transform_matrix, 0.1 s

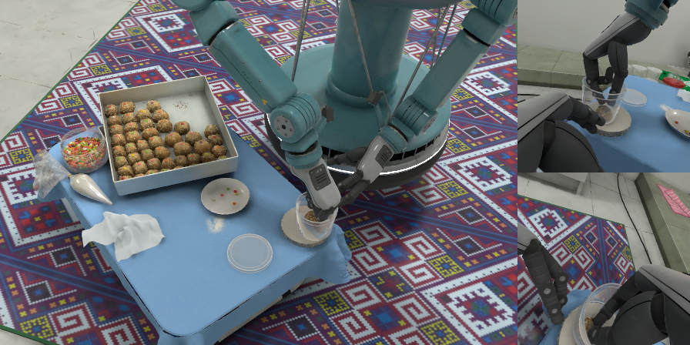R 418 -28 55, -25 -16 -96, 62 74 -28, 0, tips 15 38 124, 16 56 125, 6 44 71. L 318 -14 39, 12 -77 -63, -99 -16 0, 95, tips 15 8 124, 21 -102 125, 4 -102 126. Camera 1102 39 851, -67 -18 -72, -28 96 2
right matrix: -0.747 0.616 -0.250 0.418 0.659 0.735 -0.158 -0.028 0.086 -0.282 -0.955 0.055; gripper: 0.000; thumb: 0.015 0.038 0.124; index: 0.016 0.056 0.125; middle: 0.006 0.044 0.071
left matrix: 0.102 -0.988 0.117 0.318 -0.622 -0.155 -0.768 -0.014 0.777 0.005 -0.630 0.039; gripper: 0.095; thumb: 0.015 0.008 0.124; index: 0.021 -0.102 0.125; middle: 0.004 -0.102 0.126

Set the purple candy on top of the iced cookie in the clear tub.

right matrix: -0.747 0.616 -0.250 0.418 0.659 0.735 -0.158 -0.028 0.086 -0.282 -0.955 0.054; thumb: 0.015 0.040 0.123; index: 0.016 0.055 0.125
left thumb: 0.015 0.008 0.125; index: 0.022 -0.102 0.126; middle: 0.004 -0.101 0.125
